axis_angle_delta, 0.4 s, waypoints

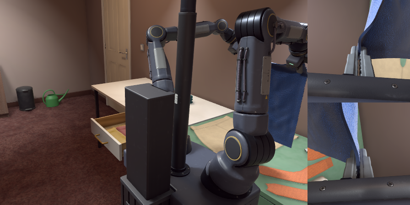R 568 -77 1297, 70 14 -70, 71 -6 70, 3. L 574 161 1333, 68 -48 -56, -64 -1 -77, 3. Base. Camera -522 -545 1491, 54 77 -33, 82 -57 2

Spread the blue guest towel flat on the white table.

right position: 0.0 -0.3 1.3; rotation: -0.74 -0.53 -0.41 10.1; gripper: 0.0
left position: -0.2 0.0 0.1; rotation: -0.48 0.02 -0.88 3.8; gripper: 0.1
base: 0.0 -0.1 0.0
